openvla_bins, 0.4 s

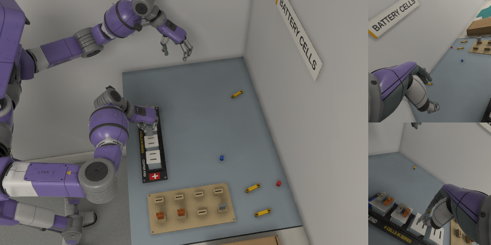R -132 15 1254, 4 55 83, 99 -15 5, 11, tips 15 29 124, 15 65 125, 7 45 63, -10 43 56. L -31 -256 1273, 4 58 82, -96 -21 20, 59, tips 15 -10 124, 24 -84 125, 7 -84 125, -10 -40 66. Base. Camera 1179, -4 -58 -82

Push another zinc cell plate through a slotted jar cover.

128 133 135 128 128 128 0 128 128 128 128 128 128 128 128 128 128 128 128 128 128 128 128 128 128 156 128 128 128 128 128 128 128 128 128 128 128 128 128 128 128
